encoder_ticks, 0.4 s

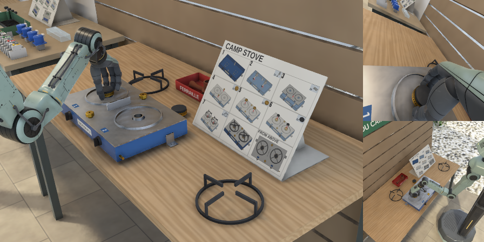R joints -20 13 108 13 -87 -19, 573 251 905, 0 0 -100, 74 67 0, 56, tips 20 18 149, 28 94 150, 5 93 150, -16 87 146. Torso joints 662. Base. Camera -80 -1112 1558, 52 71 -47, 79 -61 -6
1817,2201,3274,2196,1063,1836,56,20,18,149,28,94,150,5,93,150,-16,87,146,662,0,0,2048

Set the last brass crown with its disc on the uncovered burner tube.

1860,2246,3292,2231,993,1802,75,20,9,149,27,103,150,5,103,150,-16,104,146,662,0,0,2048
